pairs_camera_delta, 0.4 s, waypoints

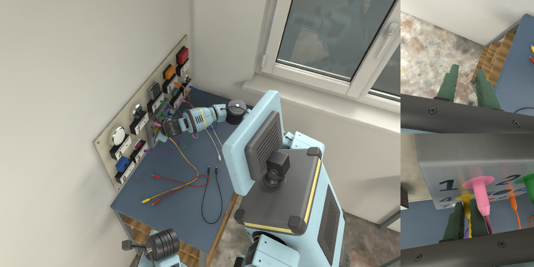R -212 -10 1462, -42 7 91, 39 -89 24, 11. L -189 407 936, -42 49 76, 25 -74 62, 28. Base. Camera 1279, 1 -63 -78

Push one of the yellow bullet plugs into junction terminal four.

R: position x=+1 y=+0 z=-1 rotation rx=-0.1 ry=+0.2 rz=+0.0 grip=+13 | L: position x=+0 y=-1 z=+0 rotation rx=+0.0 ry=-0.3 rz=-0.3 | base forward=+0 left=+0 turn_left=+0.0
